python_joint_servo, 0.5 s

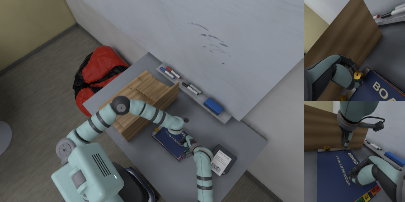R joints 58 45 -30 98 104 -79 37, 550 -76 818, -31 39 -87, 77 64 1, 0, tips 12 37 102, 19 42 106, 3 39 103. L joints 124 24 -115 74 -117 113 -69, 581 80 826, 0 4 -100, -16 -99 -4, 25, tips 13 -20 104, 21 -58 104, 6 -57 104. Torso joints 132. Base. Camera 307 -203 1872, 26 37 -89, 72 -69 -8
right.servo_j([1.011, 0.777, -0.524, 1.706, 1.811, -1.379, 0.650])
right.gripper.move(0.000)
right.move_thumb(0.012, 0.037, 0.102)
right.move_index(0.019, 0.042, 0.106)
right.move_middle(0.003, 0.039, 0.103)
left.servo_j([2.161, 0.416, -2.002, 1.295, -2.050, 1.979, -1.206])
left.gripper.move(0.025)
left.move_thumb(0.013, -0.020, 0.104)
left.move_index(0.021, -0.058, 0.104)
left.move_middle(0.006, -0.057, 0.104)
torso.move(0.132)
base.move(0.000, 0.000, 0.000)

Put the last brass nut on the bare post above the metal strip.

right.servo_j([0.995, 0.770, -0.528, 1.697, 1.800, -1.372, 0.634])
right.gripper.move(0.001)
right.move_thumb(0.012, 0.037, 0.101)
right.move_middle(0.003, 0.042, 0.105)
left.servo_j([2.023, 0.183, -2.136, 0.539, -1.866, 2.561, -1.174])
left.gripper.move(0.023)
left.move_index(0.020, -0.057, 0.105)
left.move_middle(0.006, -0.057, 0.105)
torso.move(0.131)
